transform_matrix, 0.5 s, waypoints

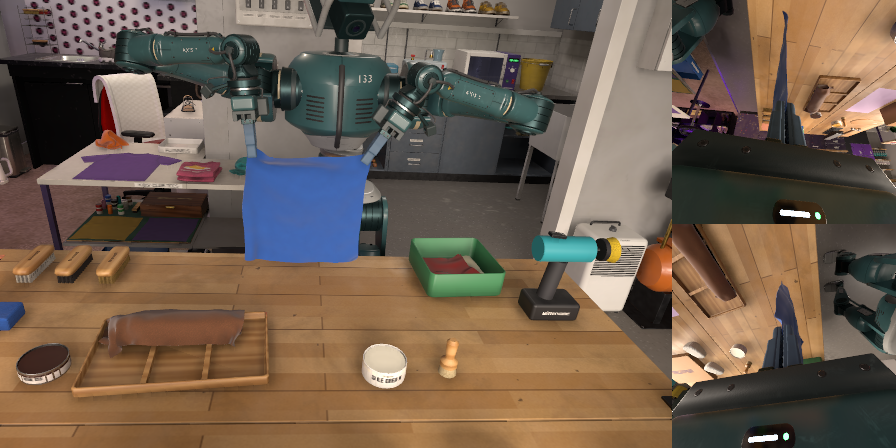R 365 -198 307, 10 10 -99, -99 0 -10, 2. L 363 55 303, 9 -53 -84, 99 0 10, 2. Base. Camera 1352 -60 604, -90 5 -43, 3 100 6
right matrix: 0.009 -0.995 0.104 0.365 -0.995 0.002 0.105 -0.198 -0.104 -0.104 -0.989 0.307; gripper: 0.002
left matrix: 0.050 0.995 0.087 0.363 0.847 0.004 -0.531 0.055 -0.529 0.100 -0.843 0.303; gripper: 0.002
base: 0.000 0.000 0.000

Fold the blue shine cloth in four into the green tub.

right matrix: 0.014 -0.989 0.149 0.382 -0.993 0.003 0.114 -0.199 -0.113 -0.149 -0.982 0.283; gripper: 0.003
left matrix: 0.077 0.989 0.123 0.379 0.852 -0.001 -0.524 0.055 -0.518 0.146 -0.843 0.279; gripper: 0.000
